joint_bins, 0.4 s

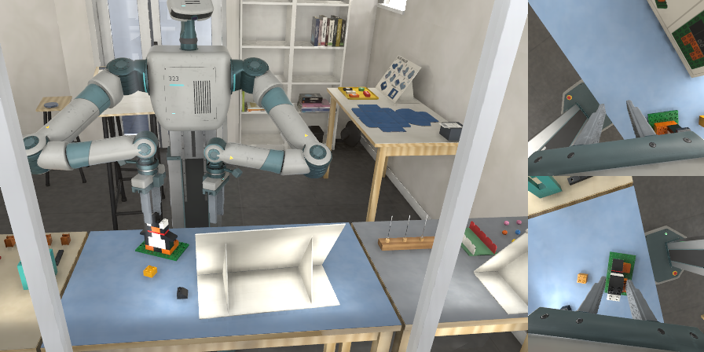R joints 63 38 -80 130 -111 98 26, 432 -141 143, 0 0 -100, -89 45 0, 47. L joints 58 28 -90 133 59 -98 166, 364 76 87, 0 0 -100, 90 -44 0, 49. Torso joints 809. Base. Camera 1714 17 934, -88 15 -45, 15 99 3

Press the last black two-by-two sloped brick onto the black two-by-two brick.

132 128 130 130 133 131 128 97 128 128 128 128 128 128 128 98 128 128 128 128
